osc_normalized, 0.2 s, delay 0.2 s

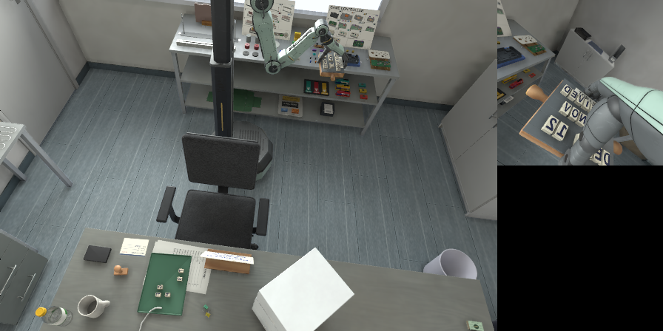R 544 39 333, 0 0 -100, 100 0 0, 115, tips 19 -21 143, 28 130 146, 6 130 148, -16 131 143. Base. Camera 59 -1524 1500, 1 55 -84, 100 5 5

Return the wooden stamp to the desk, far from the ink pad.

[0.000, 0.000, 0.000, 0.000, 0.000, 0.000, -1.00, 0.000, 0.000, 0.000, 0.000, 0.000, 0.000, 0.000, 0.000, 0.000, 0.000, 0.000, 0.000, 0.119, -0.001, -0.032]
